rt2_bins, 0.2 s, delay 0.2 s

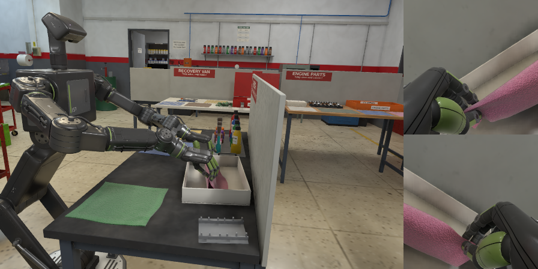R 681 -155 79, 35 13 -93, 93 9 37, 0, tips 17 44 122, 22 59 125, 4 59 124, -12 54 121, -27 56 109. L 656 52 73, 38 -6 -92, -92 -10 -37, 0, tips 17 -39 124, 23 -53 126, 2 -49 125, -12 -46 122, -28 -86 110. Base. Camera 755 -1086 481, -11 96 -25, 99 12 4

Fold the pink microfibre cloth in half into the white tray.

0 122 128 122 128 135 128 255 128 128 128 128 128 128 128 128 128 128 128 128 128 128 128 122 127 122 128 136 128 255 128 128 128 128 128 128 128 128 128 128 128 128 128 128 128 128 128 128
